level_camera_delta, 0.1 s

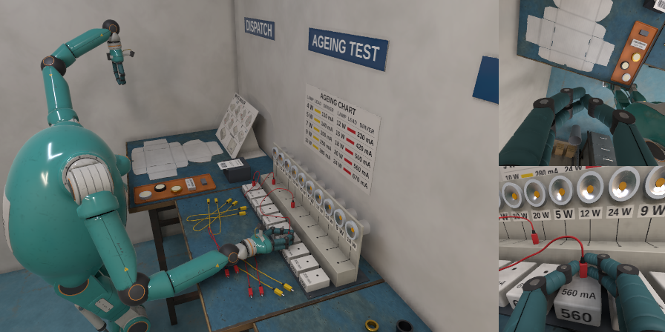R 111 769 984, 87 4 49, 49 -2 -87, 6, tips 0 -11 144, 12 11 146, -12 13 147. L -617 357 1641, 0 100 0, 54 0 -84, 0, tips 0 6 145, 12 -3 146, -12 -3 146. Base. Camera 824, -2 45 89, 100 3 0

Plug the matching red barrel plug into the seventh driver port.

R499500500500500500494t500507496i500494497m500492497 L500500500500500500501t500498499i500501499m500501499 B500500500
